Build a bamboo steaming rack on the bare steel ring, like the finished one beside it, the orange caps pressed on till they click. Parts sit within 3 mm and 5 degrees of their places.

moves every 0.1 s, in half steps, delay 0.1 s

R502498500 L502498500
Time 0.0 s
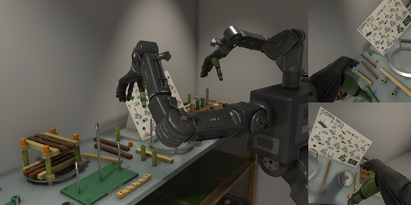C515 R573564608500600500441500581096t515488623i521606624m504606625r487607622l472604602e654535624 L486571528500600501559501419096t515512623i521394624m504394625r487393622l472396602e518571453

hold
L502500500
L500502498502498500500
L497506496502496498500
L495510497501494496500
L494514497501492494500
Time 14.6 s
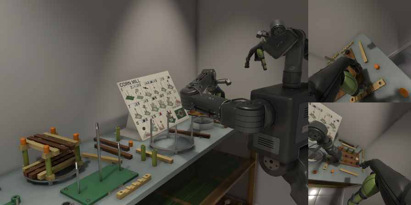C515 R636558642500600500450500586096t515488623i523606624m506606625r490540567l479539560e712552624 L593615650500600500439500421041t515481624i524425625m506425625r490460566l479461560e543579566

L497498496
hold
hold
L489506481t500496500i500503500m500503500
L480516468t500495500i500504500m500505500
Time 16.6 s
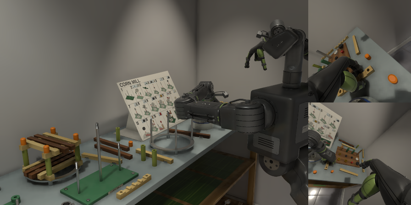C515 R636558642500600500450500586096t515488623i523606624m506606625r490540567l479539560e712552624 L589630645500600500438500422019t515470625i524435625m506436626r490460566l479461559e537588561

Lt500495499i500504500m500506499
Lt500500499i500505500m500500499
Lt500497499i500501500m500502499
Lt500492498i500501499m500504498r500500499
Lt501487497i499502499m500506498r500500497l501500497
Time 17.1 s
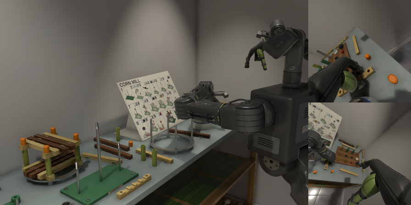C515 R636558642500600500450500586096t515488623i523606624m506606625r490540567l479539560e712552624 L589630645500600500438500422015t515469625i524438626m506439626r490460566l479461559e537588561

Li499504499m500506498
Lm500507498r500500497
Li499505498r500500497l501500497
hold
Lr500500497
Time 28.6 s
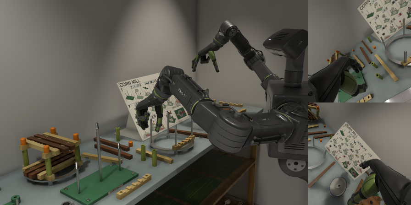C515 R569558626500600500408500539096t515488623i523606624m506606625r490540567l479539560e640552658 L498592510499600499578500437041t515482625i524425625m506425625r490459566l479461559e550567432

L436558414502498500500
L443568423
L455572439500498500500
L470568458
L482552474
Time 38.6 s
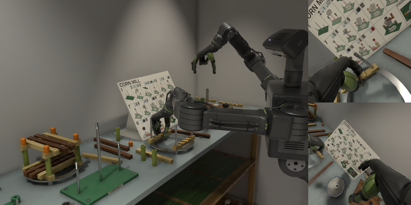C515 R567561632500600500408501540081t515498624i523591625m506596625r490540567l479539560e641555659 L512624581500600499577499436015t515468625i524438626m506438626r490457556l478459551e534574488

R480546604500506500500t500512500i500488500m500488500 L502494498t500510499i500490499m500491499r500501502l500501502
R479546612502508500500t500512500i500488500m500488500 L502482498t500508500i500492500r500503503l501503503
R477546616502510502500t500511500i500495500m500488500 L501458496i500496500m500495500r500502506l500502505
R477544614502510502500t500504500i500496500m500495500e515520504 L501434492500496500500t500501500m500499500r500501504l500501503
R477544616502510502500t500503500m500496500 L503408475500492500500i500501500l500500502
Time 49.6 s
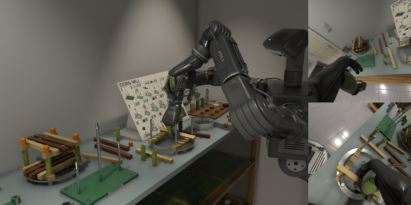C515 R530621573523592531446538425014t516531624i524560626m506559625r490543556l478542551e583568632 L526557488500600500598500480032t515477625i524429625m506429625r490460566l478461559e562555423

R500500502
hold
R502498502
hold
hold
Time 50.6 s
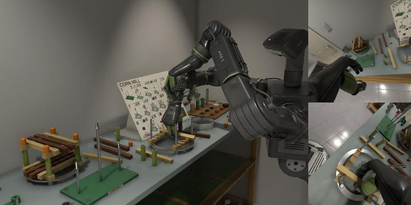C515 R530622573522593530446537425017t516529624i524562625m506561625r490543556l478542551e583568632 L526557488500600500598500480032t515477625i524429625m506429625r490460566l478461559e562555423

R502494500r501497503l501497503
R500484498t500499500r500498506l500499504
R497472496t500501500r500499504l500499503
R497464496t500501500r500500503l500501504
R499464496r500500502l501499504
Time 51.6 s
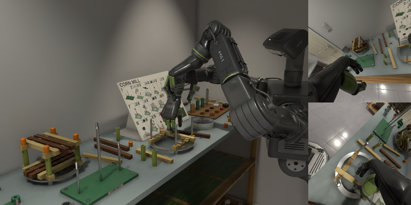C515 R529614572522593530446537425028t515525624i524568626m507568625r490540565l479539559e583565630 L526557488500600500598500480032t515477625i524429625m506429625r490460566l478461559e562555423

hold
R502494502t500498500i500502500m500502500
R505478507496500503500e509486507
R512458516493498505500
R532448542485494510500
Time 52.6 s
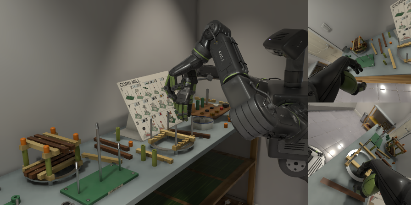C515 R543608592505599509450510414032t515523624i524570626m507570625r490540566l479539559e606570652 L526557488500600500598500480032t515477625i524429625m506429625r490460566l478461559e562555424

R524556531487492506500e554538525 Le504496497
R514542516492496503500
R505520505
R502506502
R502498500500500500500
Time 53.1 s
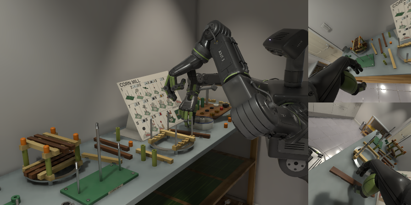C515 R547619598500600500454500411032t515523624i524570626m507570625r490540566l479539559e620579659 L526557488500600500598500480032t515477625i524429625m506429625r490460566l478461559e562555423

R502498500
hold
hold
hold
hold
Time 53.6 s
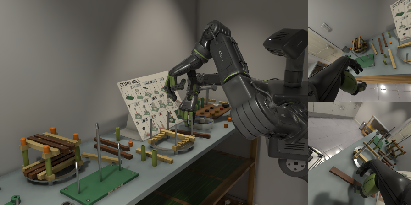C515 R547619598500600500454500411032t515523624i524570626m507570625r490540566l479539559e620579659 L526557488500600500598500480032t515477625i524429625m506429625r490460566l478461559e562555423

R500498498
hold
hold
R502500500
hold
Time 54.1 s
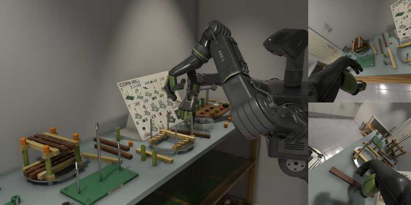C515 R547619598500600500454500411032t515523624i524570626m507570625r490540566l479539559e620579659 L526557488500600500598500480032t515477625i524429625m506429625r490460566l478461559e562555423

R502502500t500505500i500494500m500495500
R500516500
R500534500500498500500t500505500i500494500m500494500
R500544500t500504500i500494500m500494500
R502542500t500504500i500494500m500494500
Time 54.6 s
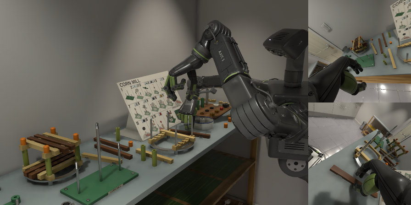C515 R547624598500600500455500411021t515528624i524564626m507565626r490540566l479539559e620581659 L526557488500600500598500480032t515477625i524429625m506429625r490460566l478461559e562555423

R502526500t500504500i500494500m500494500
R502510502500500502500t500499500i499499500m500494500
Rt500504499i499497499m500498499
R502500500t501509497i499496498m499498498r500501498l500501498
Rt501513496i499495498m499497497r500500497l501500497
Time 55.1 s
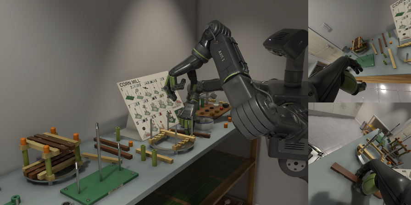C515 R547629598500600500455500411015t515529625i524559626m507559626r490540566l479539559e620583659 L526557488500600500598500480032t515477625i524429625m506429625r490460566l478461559e562555423

Rr500500497l501500497
Rt501510497i499494498m500495498r500500497l501501497
Rt501510498r500500497l501500498
R502496500r500500497l500500498
R502480500r500500497l500500498
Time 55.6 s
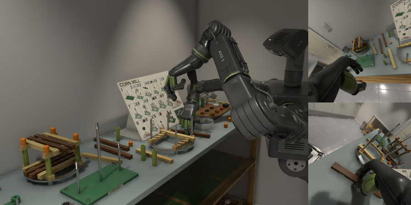C515 R547629598500600500455500411014t515531624i524559625m506560625r490540561l479540555e620583659 L526557488500600500598500480032t515477625i524429625m506429625r490460566l478461559e562555423

R502458500
R498426498504502497500r500501497l500501498e487464496 Le500500500
R495400491509506495500e470448488
R485382476517510492500e448432475
R472382459522512487500r499501499l500501499
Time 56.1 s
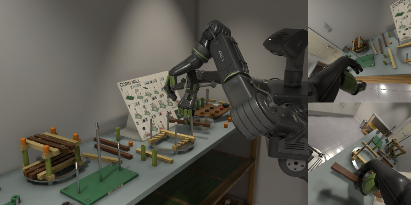C515 R546612597503600505453505412014t515531624i524559625m506560625r490541557l479541552e617577658 L526557488500600500598500480032t515477625i524429625m506429625r490460566l478461559e562554423

R457396437526514484500
R443414419526514484500
R435446408524514485500r500502499e394428389
R437474406522512487500
R449504422517508490500
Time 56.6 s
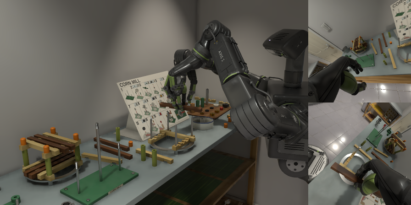C515 R533591578519595525445531423014t515531624i524559625m506560625r490542556l478542551e592557638 L526557488500600500598500480032t515477625i524429625m506429625r490460566l478461559e562555423

R464530446511506492500
R485554476
R497572494
R503582504e498534516
R504582501
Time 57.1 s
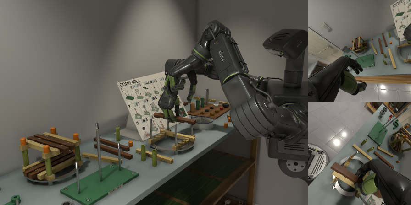C515 R526603568524592531444539427014t515531624i524559625m506560625r490543556l478542551e581558624 L526557488500600500598500480032t515477625i524429625m506429625r490460566l478461559e562554423

R504566499
R502546500
R502520502
hold
R502498502
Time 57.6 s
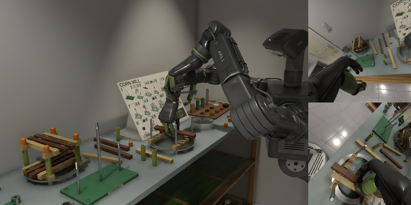C515 R526616568524592531444539427014t515531624i524559625m506560625r490543556l478542551e580565626 L526557488500600500598500480032t515477625i524429625m506429625r490460566l478461559e562555423

hold
hold
R497506496502502500500
R495514493504502499500
R497518496
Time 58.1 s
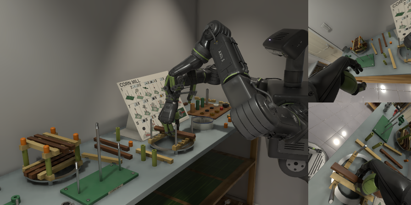C515 R526617568525592531443540428014t515531624i524559625m506560625r490543556l478542551e580565626 L526557488500600500598500480032t515477625i524429625m506429625r490460566l478461559e562555423

R500514500
R501510504
R499506504
R502504502
R506502497
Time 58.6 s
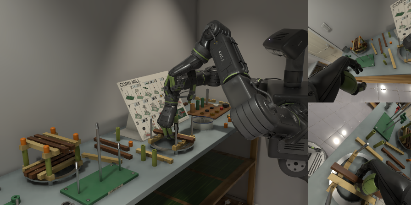C515 R525621568525591532443541428014t515530624i524559625m506559625r490543556l478542551e579567625 L526557488500600500598500480032t515477625i524429625m506429625r490460566l478461559e562554423

R504502499
R500500502
hold
hold
hold
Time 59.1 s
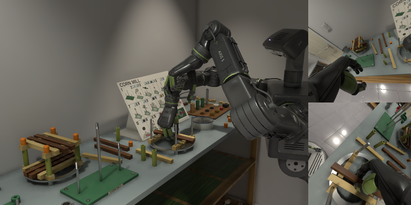C515 R525622567525591532443541428014t515531624i524559625m506560625r490543556l478542551e578567624 L526557488500600500598500480032t515477625i524429625m506429625r490460566l478461559e562554423

hold
hold
hold
hold
hold
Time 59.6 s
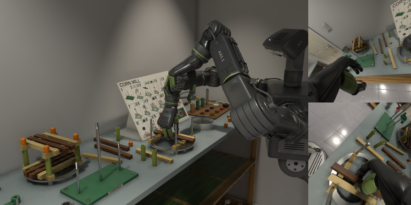C515 R525622567525591532443541428014t515531624i524559625m506560625r490543556l478542551e578567624 L526557488500600500598500480032t515477625i524429625m506429625r490460566l478461559e562554423

hold
Rt501506498i500497499m500498499
Rt499500500i500499500m500499500
R502498500t500498500i500502500m500502500
Rt500496500i500504500m500504500
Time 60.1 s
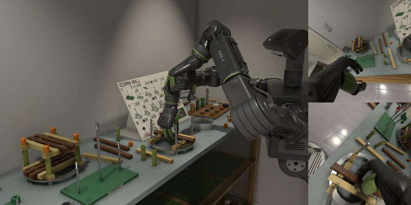C515 R525622567525591532443541428016t515529625i524560626m507560626r490543556l478542551e578567624 L526557488500600500598500480032t515477625i524429625m506429625r490460566l478461559e562554423

R502496500t500494500i500509500m500509500r500499502l500499502
R500494500m500507500r500500504l500499504
R500484500t500499500r500499503l500499503
R500472498r500497504l501499505
R497464496r500498504
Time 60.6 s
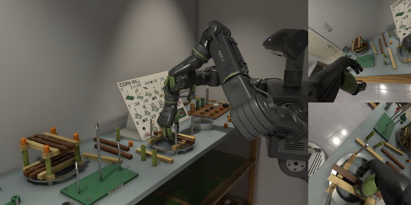C515 R525620567525591532443541428029t515524625i524569626m506568625r490542560l478540555e578567624 L526557488500600500598500480032t515477625i524429625m506429625r490460566l478461559e562555423

R497464496r500498504l501499504e498476488
R500476500r500500502l500500502e499482492
R502490502r500500502
R504498501500500498500r500500502l500500501
R502500502r500500502
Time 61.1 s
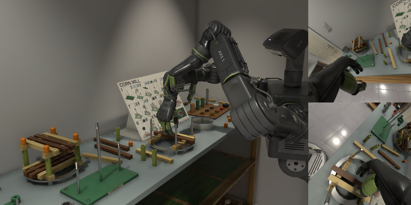C515 R524614566525591532443541428029t515525625i524569626m506569625r490540565l478539559e578563622 L526557488500600500598500480032t515477625i524429625m506429625r490460566l478461559e562554423

hold
hold
R502476500t500498500i500502500m500502500
R504450501
R508430503500504502500
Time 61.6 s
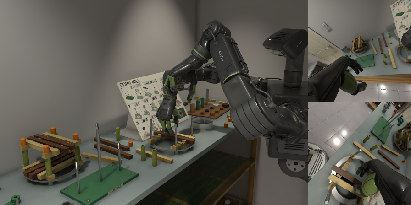C515 R524611566526591532444541428030t515524625i524570626m507569625r490540566l479539560e578562622 L526557488500600500598500480032t515477625i524429625m506429625r490460566l478461559e562554423

R519424509498508502500
R548426526498514502500
R577434546496520503500e561464566
R594444570495526505500e585470587
R599456588495530505500e599484593
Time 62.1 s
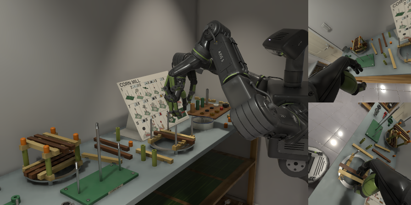C515 R536593573527592527434538435033t515523625i524571626m507570625r490540566l479539560e586553629 L526558488500600500598500480032t515477625i524429625m506429625r490460566l478461559e562554423

R592470601495532507500e609502592
R582480610495534507500e616516585
R567486622495538507500e619526575
R554492628495538507500e615534561
R540498634495540507500e609538548
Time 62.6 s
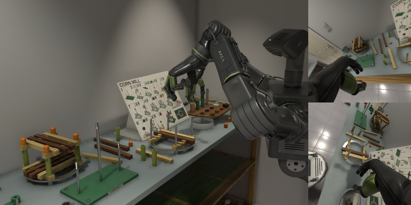C515 R557587601526596514414530458033t515523625i524571626m507570625r490540566l479539560e616555653 L526557488500600500598500480032t515477625i524429625m506429625r490460566l478461559e562555423

R531504637497540508500
R519508637497540510500
R508510636499542510500
R498514635501542510500
R490518635501540510500
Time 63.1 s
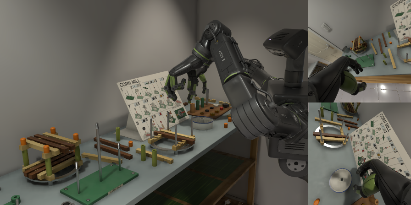C515 R562589637520598501402520492033t515523625i524571626m507570625r490540566l479539560e640566662 L526557488500600500598500480032t515477625i524429625m506429625r490460566l478461559e562555423

R484522633501540510500
R478524632504540512500e516510502
R471528629506540511500e502502500
R467532626505538509500
R462538624505536509500
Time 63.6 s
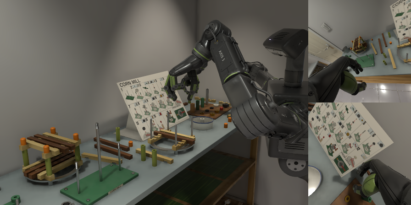C515 R556596673510599496405511529033t515523625i524571626m507570625r490540566l479539560e646570662 L526557488500600500598500480032t515477625i524429625m506429625r490460566l478461559e562554423

R460542620505534509500
R459550617507532509500
R458554611507530509500
R466558593507524507500
R473558572507520505500
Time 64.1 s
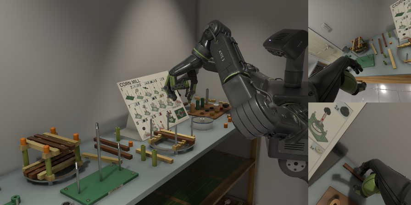C515 R546609705502600498417503556033t515523625i524571626m507570625r490540566l479539560e636572662 L526557488500600500598500480032t515477625i524429625m506429625r490460566l478461559e562555423

R484548547505514503500
R491534525503508504500
R495516509
R498504500
hold
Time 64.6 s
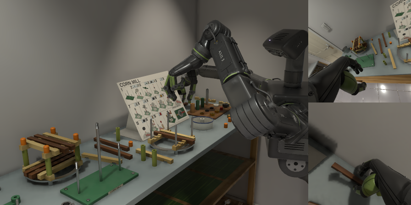C515 R543619714500600499422500563033t515523625i524571626m507570625r490540566l479539560e628575661 L526557488500600500598500480032t515477625i524429625m506429625r490460566l478461559e562555423

hold
hold
hold
hold
hold
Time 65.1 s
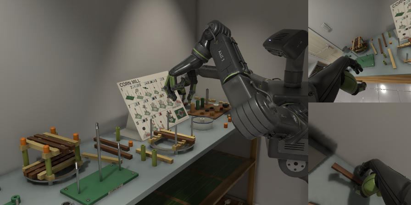C515 R543619714500600500422500563033t515523625i524571626m507570625r490540566l479539560e628575661 L526557488500600500598500480032t515477625i524429625m506429625r490460566l478461559e562555423

R499496496
hold
hold
hold
R498506498509500509500t500501500i500499500m500499500
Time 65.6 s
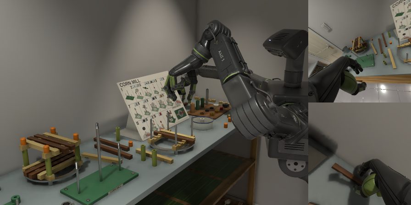C515 R543619714500600500422500563033t515523625i524571626m507570625r490540566l479539560e628575661 L526557488500600500598500480032t515477625i524429625m506429625r490460566l478461559e562555423

R494516501517500520500e544508508
R494524501519500522500
R494526501517500520500
R496528499510498513500
R500524498503498504500
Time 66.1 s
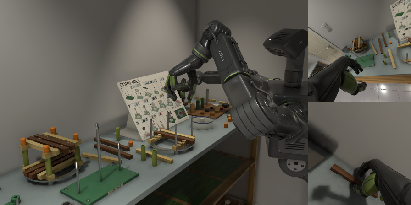C515 R541625715485598513424480562031t515524625i524570626m506570625r490540566l479539560e636578662 L526557488500600500598500480032t515477625i524429625m506429625r490460566l478461559e562555423

R502514498495500495500
R504506497490500487500
R503502495486500484500
R503502495485500482500
R503500495488500484500
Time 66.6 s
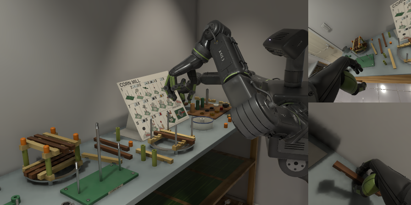C515 R541629714493600505422491562031t515524625i524570626m506570625r490540566l479539560e632578662 L526557488500600500598500480032t515477625i524429625m506429625r490460566l478461559e562555423

R502498498492500489500
hold
hold
R502496498500500500500
hold
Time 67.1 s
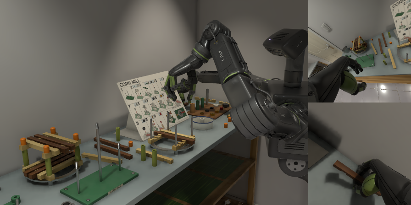C515 R542629714500600501422500562031t515524625i524570626m506570625r490540566l479539560e627578661 L526557488500600500598500480032t515477625i524429625m506429625r490460566l478461559e562555423

Rt500506500i500494500m500495500
R502498498
Ri500494500m500494500
Rt500505500i499494500m500494500
Rt500504500i500494500m500494500
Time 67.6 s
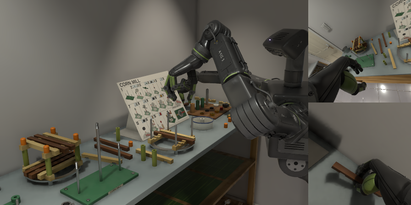C515 R542629714500600500422500562019t515530625i524564626m507564626r490540566l479539560e627578661 L526557488500600500598500480032t515477625i524429625m506429625r490460566l478461559e562555423

Rt500505500i500494500m500494500
Rt500503499i500498499m500499499
Rt501508497i499497498m500498498r500501498l500500498
Rt501512496i499496498m499496497r500500497l501500497
Rr500500497
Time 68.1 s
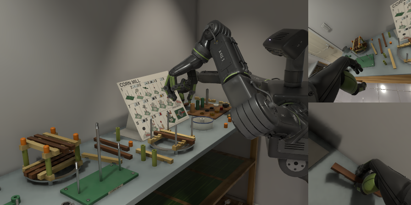C515 R542629714500600500422500562015t515531624i524560625m507561625r490540565l478539559e627578661 L526557488500600500598500480032t515477625i524429625m506429625r490460566l478461559e562555423

Ri499494498r500500497l501501497
Rm500495498r500500497
Rr500500497l500500498
R502492498r500500497l500500498
R502476498
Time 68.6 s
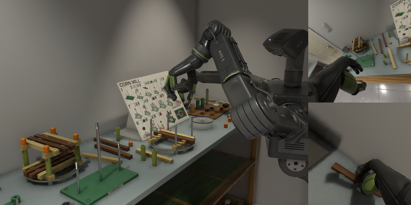C515 R542629714500600500422500562014t515532624i524560625m506561625r490540560l479540555e627578661 L526557488500600500598500480032t515477625i524429625m506429625r490460566l478461559e562555423

R500454498r500501497l500501498
R500424498
R500396498e489462495
R501374496500496500500r499501499l500501498e485450492
R503364494500490500500e474446489
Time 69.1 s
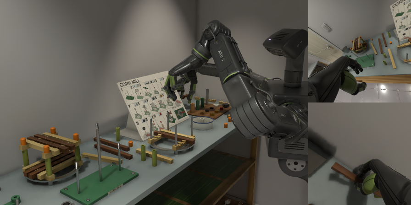C515 R542611714500600500422500562014t515532624i524560625m506561625r490541557l478541552e626573660 L526557488500600500598500480032t515477625i524429625m506429625r490460566l478461559e562555423

R506366487500486500500e478448485
R509366479500482500500r500501499
R516368468500478500500
R524374452500476498500
R532386435500474498500
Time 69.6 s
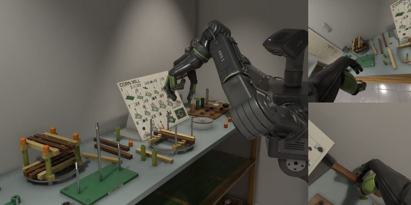C515 R544576708500600500413500549014t515532624i524560625m506561625r490542556l478542551e621559656 L526557488500600500598500480032t515477625i524429625m506429625r490460566l478461559e562555423

R540400420500474500500
R550426404498474500500e562486512
R554452392498472500500
R557484385498472500500
R559512383498474500500
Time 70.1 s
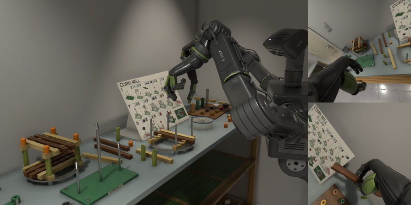C515 R556556684500600501403499525014t515532624i524560625m506561625r490542556l478542551e633553657 L526557488500600500598500480032t515477625i524429625m506429625r490460566l478461559e562555423

R557542385498474498500
R554562392498474498500
R549580401498476498500
R542588410496478499500
R534588427496482499500
